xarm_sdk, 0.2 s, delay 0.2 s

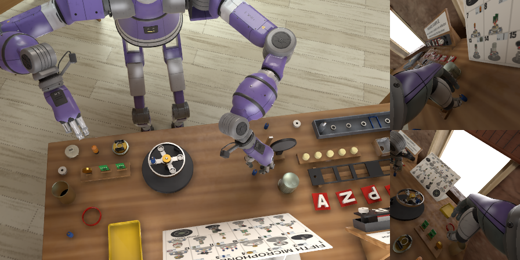R 468 -245 243, 20 7 -98, 92 33 21, 36, tips 15 21 124, 24 72 125, 6 72 125, -10 40 66. L 603 288 62, 1 3 -100, -51 -86 -3, 22, tips 15 -28 124, 24 -66 125, 6 -65 125, -10 -40 66. Base. Camera 988 -13 1147, -45 10 -89, 16 99 3
right.set_servo_cartesian([467.9, -245.1, 243.3, 167.7, 0.1, 109.7])
right.set_gripper_position(318)
right.move_thumb(15.1, 21.2, 124.1)
right.move_index(23.6, 72.2, 125.4)
right.move_middle(6.0, 72.1, 125.3)
right.move_ring(-9.7, 39.9, 66.1)
left.set_servo_cartesian([603.1, 287.8, 62.1, -178.2, 0.2, -30.6])
left.set_gripper_position(196)
left.move_thumb(14.8, -28.4, 124.3)
left.move_index(23.6, -65.5, 125.3)
left.move_middle(6.5, -65.5, 125.3)
left.move_ring(-9.9, -40.3, 66.3)
base.move(0.0, 0.0, 0.0)

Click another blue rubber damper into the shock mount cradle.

right.set_servo_cartesian([467.7, -245.4, 243.4, 167.7, 0.2, 109.7])
right.set_gripper_position(320)
right.move_thumb(15.2, 20.9, 124.2)
right.move_index(23.6, 71.9, 125.5)
right.move_middle(6.0, 72.3, 125.3)
right.move_ring(-9.7, 39.9, 65.4)
left.set_servo_cartesian([603.2, 288.8, 60.8, -178.0, -0.2, -30.6])
left.set_gripper_position(197)
left.move_thumb(14.9, -28.2, 124.4)
left.move_index(23.6, -66.3, 125.3)
left.move_middle(6.5, -66.0, 125.1)
left.move_ring(-9.9, -40.3, 66.0)
